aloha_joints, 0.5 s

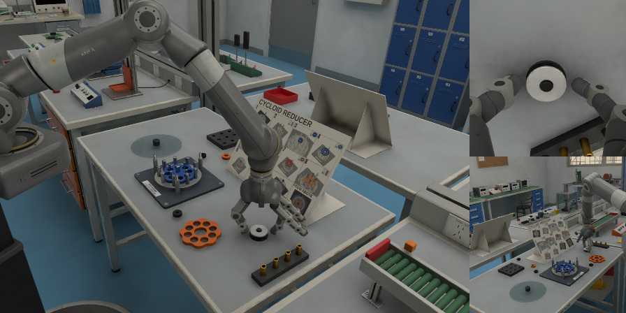R joints 38 62 -29 85 28 49 -34, 394 -529 28, 1 -3 -100, 46 -89 3, 61, tips 0 -44 176, 30 125 157, 0 41 178, -30 123 158. Torso joints 833. Base. Camera -371 -853 722, 77 41 -48, 48 -88 2
[0.658, 1.085, -0.515, 1.486, 0.480, 0.849, -0.593, 0.40, 0.000, -0.044, 0.176, 0.030, 0.125, 0.157, 0.000, 0.041, 0.178, -0.030, 0.123, 0.158, 0.833, 0.000, 0.000, 0.000]

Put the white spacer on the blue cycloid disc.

[0.658, 1.084, -0.515, 1.487, 0.480, 0.848, -0.593, 0.31, 0.000, -0.036, 0.176, 0.030, 0.125, 0.156, 0.000, 0.033, 0.178, -0.030, 0.124, 0.158, 0.833, 0.000, 0.000, 0.000]
